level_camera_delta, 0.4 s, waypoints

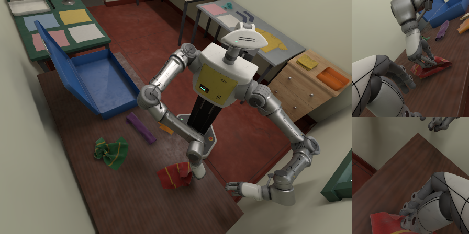R 240 941 230, -15 97 19, 58 24 -77, 0, tips 17 40 135, 27 54 136, 8 54 136, -11 47 61. L 425 866 123, -28 96 5, 95 29 -13, 44, tips 14 -21 134, 26 -81 136, 7 -81 136, -11 -43 72. Base. Camera 1776, 12 84 53, 99 -14 0

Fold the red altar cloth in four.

R498496504498502498500t502518494i497491497m498491495r500499500 L500500500499500499500t500499500i500501500m500501500r500500500 B500500500
